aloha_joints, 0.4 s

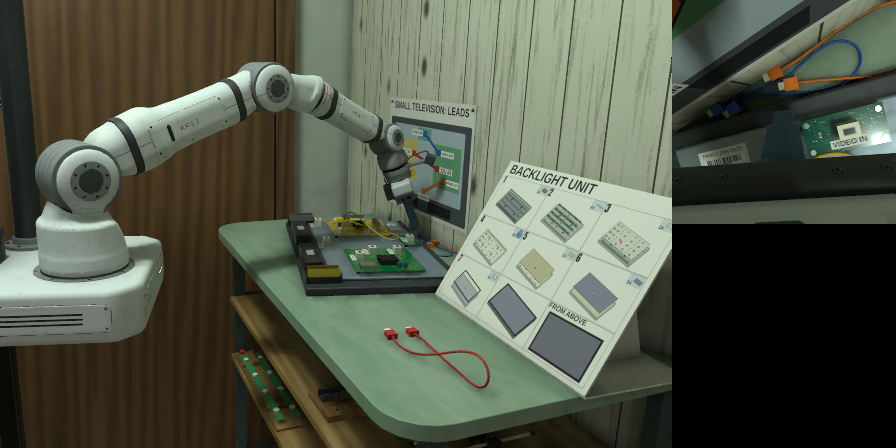R joints -32 63 52 -13 46 -129, 761 390 64, 37 4 -93, -19 -98 -12, 0. Torso joints 524. Base. Camera 330 -1092 426, 15 96 -24, 99 -15 2
[-0.553, 1.101, 0.901, -0.227, 0.801, -2.246, 0.00, 0.524, 0.000, 0.000, 0.000]

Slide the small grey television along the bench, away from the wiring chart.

[-0.573, 1.151, 0.905, -0.367, 0.730, -2.341, 0.00, 0.524, 0.000, 0.000, 0.000]
